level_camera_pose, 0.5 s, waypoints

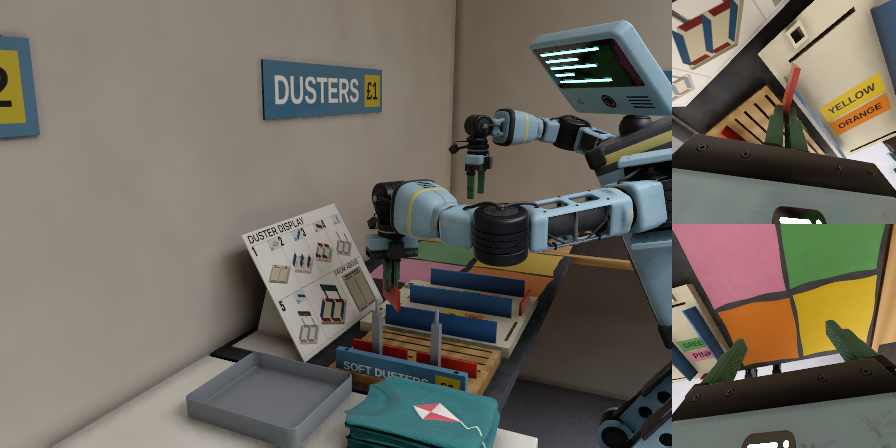R 440 299 1812, 0 100 -1, 47 1 88, 110. L 123 425 1270, 0 100 0, 98 0 20, 5. Base. Camera 551, 0 21 98, 100 1 0
R610575703500600499547501588110 L531606568500600500598500520005 B500500500

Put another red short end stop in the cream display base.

L535607590500600501592501461000
